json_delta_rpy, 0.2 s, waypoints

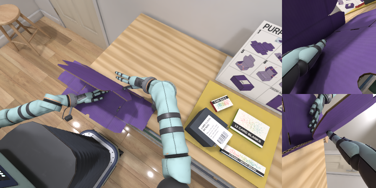R 559 -114 895, 49 36 -79, -37 91 18, 32, tips 58 81 64, 22 121 81, 3 129 85. L 390 12 767, 18 -37 -91, -94 21 -28, 26, tips 46 -87 63, 20 -119 83, 1 -132 81. Base. Camera 328 -293 1440, 32 20 -93, 56 -83 1

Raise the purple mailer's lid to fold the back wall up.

{"right": {"position": {"x": -22.7, "y": -1.2, "z": -14.8}, "rotation": {"roll": -2.2, "pitch": 9.8, "yaw": -3.7}, "grip": 0.21, "thumb": {"thumb_x": -15.4, "thumb_y": 8.8, "thumb_z": -2.3}, "index": {"index_x": -0.1, "index_y": -0.2, "index_z": 0.2}, "middle": {"middle_x": 0.0, "middle_y": 0.0, "middle_z": -0.1}}, "left": {"position": {"x": -2.7, "y": 0.2, "z": -13.2}, "rotation": {"roll": 0.7, "pitch": 4.4, "yaw": -0.4}, "grip": 0.13, "thumb": {"thumb_x": 0.1, "thumb_y": 0.0, "thumb_z": 0.0}, "index": {"index_x": 2.2, "index_y": 6.2, "index_z": 6.1}, "middle": {"middle_x": -4.5, "middle_y": 32.0, "middle_z": 24.0}}, "base": {"forward": 0.0, "left": 0.3, "turn_left": 0.0}}
